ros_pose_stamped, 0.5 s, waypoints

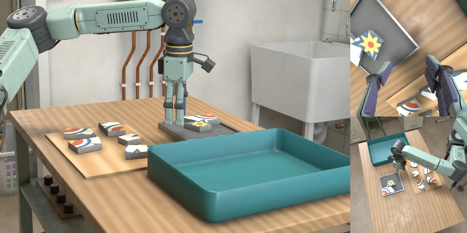R 711 52 76, 6 6 -100, -71 -70 -9, 65. Base. Camera 89 -1000 409, 48 83 -27, 87 -50 3
pose: {position: {x: 0.7110, y: 0.0519, z: 0.0763}, orientation: {x: -0.922, y: 0.384, z: -0.016, w: 0.040}}
gripper: {position: 0.0646}
base: {forward: 0.0000, left: 0.0000, turn_left: 0.000}

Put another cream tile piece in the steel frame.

pose: {position: {x: 0.5977, y: 0.0064, z: 0.0640}, orientation: {x: -0.631, y: 0.776, z: -0.006, w: 0.005}}
base: {forward: -0.0006, left: -0.0004, turn_left: 0.000}
